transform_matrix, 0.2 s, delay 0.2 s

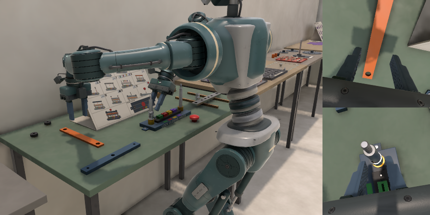R 321 92 88, 0 58 -82, 100 1 0, 31. L 467 370 98, -1 0 -100, 0 -100 0, 50. Base. Camera -470 994 502, 60 -73 -33, -77 -64 0
right matrix: -0.006 1.000 -0.001 0.321 0.816 0.005 0.578 0.092 0.578 0.003 -0.816 0.088; gripper: 0.031
left matrix: 1.000 -0.002 -0.006 0.467 -0.002 -1.000 0.002 0.370 -0.006 -0.002 -1.000 0.098; gripper: 0.050
base: 0.000 0.000 0.000

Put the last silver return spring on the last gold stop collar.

right matrix: -0.087 0.995 -0.055 0.340 0.811 0.103 0.576 0.026 0.578 0.005 -0.816 0.115; gripper: 0.044
